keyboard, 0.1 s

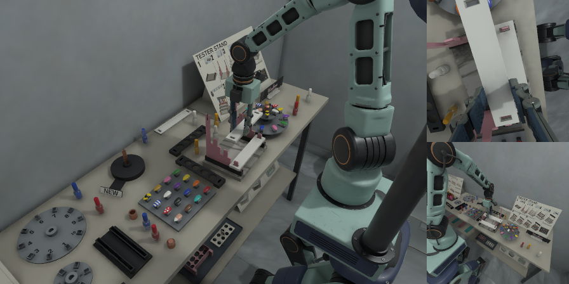R 90 648 840, 0 100 0, 83 0 -56, 39. Base. Camera 796, 0 65 76, 100 0 0

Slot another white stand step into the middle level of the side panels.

> a5 f2 s6 x8
